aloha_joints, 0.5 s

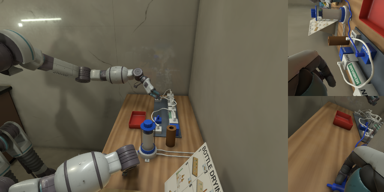R joints 51 23 -45 74 76 -75 -49, 686 -47 1, -16 3 -99, 18 98 0, 4, tips 24 40 134, 27 73 135, 9 54 93. L joints 44 50 -23 71 103 -46 -122, 842 503 160, 81 7 -58, -12 99 -5, 13, tips 24 -35 133, 26 -82 135, 9 -54 93. Torso joints 552. Base. Camera 841 -648 724, -10 89 -44, 99 11 -1
[0.761, 0.873, -0.404, 1.235, 1.798, -0.811, -2.121, 0.11, 0.024, -0.035, 0.133, 0.026, -0.082, 0.135, 0.009, -0.054, 0.093, 0.894, 0.408, -0.782, 1.296, 1.327, -1.307, -0.858, 0.03, 0.024, 0.040, 0.134, 0.027, 0.073, 0.135, 0.009, 0.054, 0.093, 0.552, 0.000, 0.000, 0.000]

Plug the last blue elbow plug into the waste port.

[0.761, 0.873, -0.404, 1.235, 1.798, -0.811, -2.121, 0.11, 0.024, -0.034, 0.133, 0.026, -0.081, 0.135, 0.009, -0.054, 0.092, 0.894, 0.408, -0.782, 1.296, 1.327, -1.307, -0.858, 0.00, 0.027, 0.062, 0.123, 0.031, 0.053, 0.124, 0.009, 0.053, 0.089, 0.552, 0.000, 0.000, 0.000]
